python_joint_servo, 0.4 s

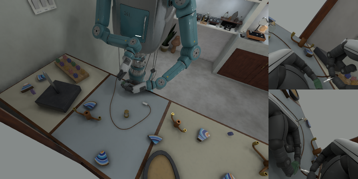R joints 40 -4 -83 91 -24 -94 57, 418 84 879, 38 -27 -88, 90 32 29, 0, tips 18 36 107, 19 52 108, 6 44 67. L joints 2 32 -27 86 -42 32 148, 411 116 854, 1 -99 -15, -100 -1 0, 10, tips 16 -30 124, 16 -65 125, 6 -45 64. Torso joints 354. Base. Camera 832 396 1415, -57 -28 -77, -50 86 6
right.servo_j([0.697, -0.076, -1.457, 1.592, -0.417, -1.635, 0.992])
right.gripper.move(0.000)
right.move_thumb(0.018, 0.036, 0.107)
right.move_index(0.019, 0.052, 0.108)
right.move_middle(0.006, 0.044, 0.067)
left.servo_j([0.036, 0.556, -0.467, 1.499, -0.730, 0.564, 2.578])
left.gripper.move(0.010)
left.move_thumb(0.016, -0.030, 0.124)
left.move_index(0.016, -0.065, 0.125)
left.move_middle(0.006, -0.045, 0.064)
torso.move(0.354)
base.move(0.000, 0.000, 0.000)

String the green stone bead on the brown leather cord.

right.servo_j([0.710, -0.097, -1.481, 1.531, -0.387, -1.601, 1.038])
right.move_thumb(0.018, 0.039, 0.105)
right.move_index(0.019, 0.049, 0.106)
left.servo_j([0.036, 0.556, -0.466, 1.499, -0.730, 0.564, 2.577])
left.gripper.move(0.000)
left.move_thumb(0.015, -0.035, 0.123)
left.move_index(0.016, -0.060, 0.123)
